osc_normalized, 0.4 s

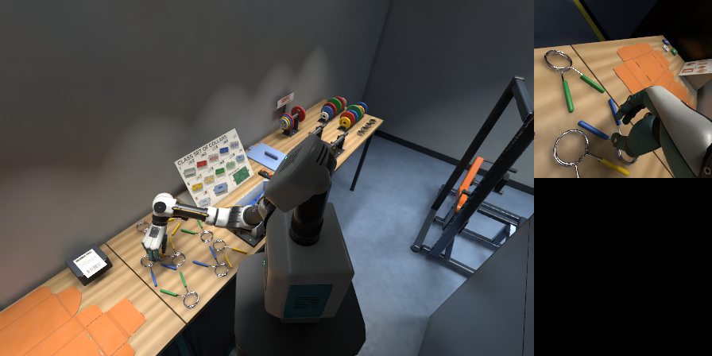R 468 -298 89, 1 4 -100, 32 95 4, 21, tips 15 29 124, 24 65 125, 6 65 126, -10 40 66, -22 39 60. Base. Camera 122 381 1099, -7 -75 -65, -100 5 5

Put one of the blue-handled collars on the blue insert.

[-0.001, 0.001, -0.232, 0.000, 0.000, 0.000, 0.55, 0.000, 0.000, 0.000, 0.000, 0.000, 0.000, 0.000, 0.000, 0.000, 0.000, 0.000, 0.000, 0.000, 0.000, 0.000, 0.000, 0.000, 0.000]
